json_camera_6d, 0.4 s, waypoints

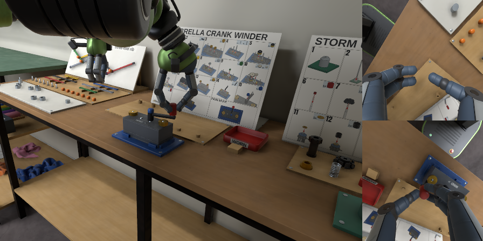R -17 -38 615, -7 92 40, -100 -5 -7, 7, tips 0 -13 144, 12 11 146, -12 13 146. L -261 -125 797, -5 93 38, 1 -38 93, 20, tips 0 19 130, 12 -18 130, -12 -18 130. Base. Camera 302, 5 -93 -37
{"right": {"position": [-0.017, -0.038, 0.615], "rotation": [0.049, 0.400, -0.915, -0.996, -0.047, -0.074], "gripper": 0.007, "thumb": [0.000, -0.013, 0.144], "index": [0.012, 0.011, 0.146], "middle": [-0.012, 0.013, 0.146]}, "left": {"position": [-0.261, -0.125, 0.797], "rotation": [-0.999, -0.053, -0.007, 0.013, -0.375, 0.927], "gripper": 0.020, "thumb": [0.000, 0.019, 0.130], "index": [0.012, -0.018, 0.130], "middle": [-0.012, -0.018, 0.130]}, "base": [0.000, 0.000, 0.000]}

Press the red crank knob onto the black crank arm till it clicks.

{"right": {"position": [-0.018, -0.026, 0.620], "rotation": [0.049, 0.401, -0.915, -0.996, -0.047, -0.074], "gripper": 0.000, "thumb": [0.000, 0.005, 0.135], "index": [0.012, -0.004, 0.139], "middle": [-0.012, -0.004, 0.138]}, "left": {"position": [-0.261, -0.125, 0.797], "rotation": [-0.999, -0.052, -0.007, 0.013, -0.375, 0.927], "gripper": 0.020, "thumb": [0.000, 0.019, 0.130], "index": [0.012, -0.018, 0.130], "middle": [-0.012, -0.018, 0.130]}, "base": [0.000, 0.000, 0.000]}
